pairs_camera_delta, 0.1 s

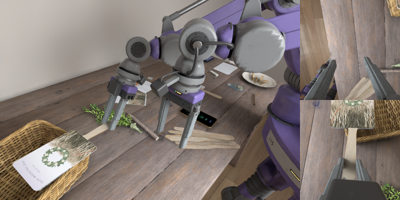R -126 71 644, -38 90 22, -74 -44 51, 26. L 53 86 520, -16 85 51, -72 -45 53, 61. Camera 576, 10 -82 -56

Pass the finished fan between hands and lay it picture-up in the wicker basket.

R: position x=-50 y=+18 z=-35 rotation rx=-0.3 ry=-0.5 rz=+0.1 grip=-25 | L: position x=+0 y=+0 z=+0
